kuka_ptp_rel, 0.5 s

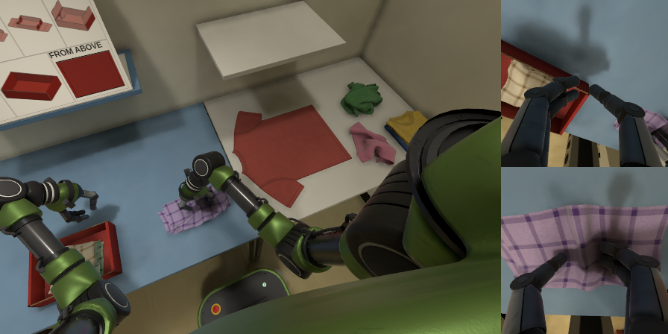R joints -22 6 93 39 -84 110, 466 14 18, 0 3 -100, 6 -100 -3, 48, tips 0 -34 146, 12 31 146, -12 30 146. L joints 23 17 94 42 -106 104, 550 342 110, 0 0 -100, 39 -92 0, 14, tips 0 16 145, 12 -15 147, -12 -15 147. Torso joints 653. Base. Camera 94 -26 842, 46 -21 -86, -41 -91 0

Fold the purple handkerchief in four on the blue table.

R: PTP_REL {A1 3.40, A2 -1.43, A3 0.44, A4 6.96, A5 0.66, A6 -3.47}
R: GRIP(62.5)
R: SET_index({index_x 0.0, index_y 3.9, index_z 0.0})
R: SET_middle({middle_x 0.0, middle_y 5.0, middle_z 0.7})
L: GRIP(14.1)
